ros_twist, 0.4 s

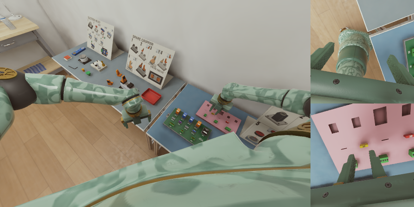R 325 -501 62, -1 0 -100, -84 -54 0, 29. L 348 -8 157, 0 0 -100, 0 -100 0, 110. Base. Camera 85 -22 700, 54 -17 -83, -30 -96 0

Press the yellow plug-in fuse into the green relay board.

right_twist: {linear: {x: -0.002, y: -0.029, z: -0.031}, angular: {x: -0.01, y: -0.01, z: -0.02}}
right_gripper: {position: 0.029}
left_twist: {linear: {x: 0.000, y: 0.000, z: 0.000}, angular: {x: 0.00, y: 0.00, z: 0.00}}
left_gripper: {position: 0.110}
cmd_vel: {linear: {x: 0.000, y: 0.000}, angular: {z: 0.000}}
